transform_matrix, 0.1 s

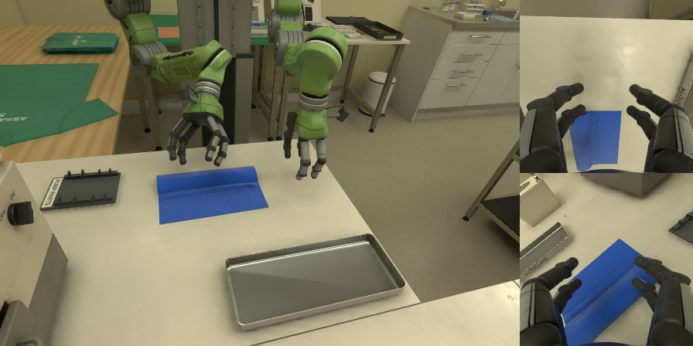R 472 -123 95, 72 -27 -63, -54 -79 -28, 80, tips 18 -48 146, 18 48 146, -18 47 146, -18 -48 147. L 524 119 90, 0 0 -100, 100 1 0, 65, tips 18 41 147, 18 -41 147, -18 -40 146, -18 41 146. Base. Camera 1051 -143 516, -74 23 -63, 24 97 7
right matrix: 0.423 -0.544 0.724 0.472 -0.551 -0.789 -0.271 -0.123 0.719 -0.285 -0.634 0.095; gripper: 0.080; thumb: 0.018 -0.048 0.146; index: 0.018 0.048 0.146; middle: -0.018 0.047 0.146; ring: -0.018 -0.048 0.147
left matrix: -0.012 1.000 -0.002 0.524 1.000 0.012 -0.001 0.119 -0.001 -0.002 -1.000 0.090; gripper: 0.065; thumb: 0.018 0.041 0.147; index: 0.018 -0.041 0.147; middle: -0.018 -0.040 0.146; ring: -0.018 0.041 0.146
base: 0.000 0.000 0.000

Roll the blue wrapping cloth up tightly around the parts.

right matrix: 0.405 -0.432 0.806 0.467 -0.444 -0.863 -0.240 -0.118 0.799 -0.261 -0.542 0.090; middle: -0.018 0.048 0.146
left matrix: -0.012 1.000 -0.001 0.524 1.000 0.012 -0.001 0.119 -0.001 -0.001 -1.000 0.090; gripper: 0.066; middle: -0.018 -0.041 0.146
